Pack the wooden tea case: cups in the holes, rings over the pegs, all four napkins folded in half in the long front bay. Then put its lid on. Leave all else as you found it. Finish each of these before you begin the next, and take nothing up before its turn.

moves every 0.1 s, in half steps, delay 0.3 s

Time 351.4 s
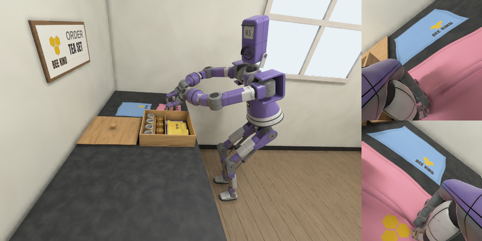C529 R487653603498600499400498491000t516536623i521552625m504549624r487548622e570583649 L491653558497600501600503508002t515458622i521450625m504432624r488444622e563593500

Lt502492497m500502500
hold
Lr500501500
Lt503491498
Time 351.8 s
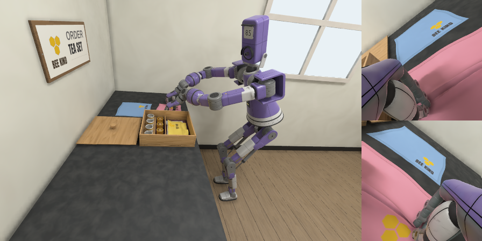C529 R487653603498600499400498491000t515535624i521551626m504549625r487548622e570583649 L491653558497600501600503508001t514458622i521451625m504433624r488444622e563593500

hold
Lt503491497i499508497
Lm500502500r500501500
Lt503492497r500502500
Lt503494498i499507497m500501500
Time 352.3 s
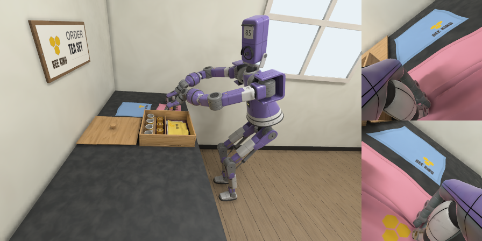C529 R487653603498600499400498492000t515536624i521551626m504549625r487548622e570583649 L491653558497600501600503508000t514457623i521451625m504434624r488445622e563593500

Lt503495499
Lt503496499i500505498
hold
Lt503496499
